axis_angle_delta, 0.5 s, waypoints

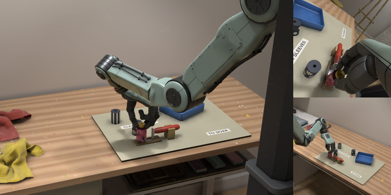R 613 89 92, 0 0 -100, -24 -97 0, 21, tips 19 36 149, 31 76 150, 8 75 150, -14 48 80. Base. Camera -832 725 933, 83 -37 -42, -40 -92 2

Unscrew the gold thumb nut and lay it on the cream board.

position: 0.0 -0.1 0.0; rotation: 0.00 0.00 1.00 9.7; gripper: 0.4; thumb: 0.1 1.0 -0.2; index: -0.1 -0.2 0.0; middle: 0.0 -0.4 -0.1; ring: 0.0 0.0 -0.4
base: 0.0 0.0 0.0
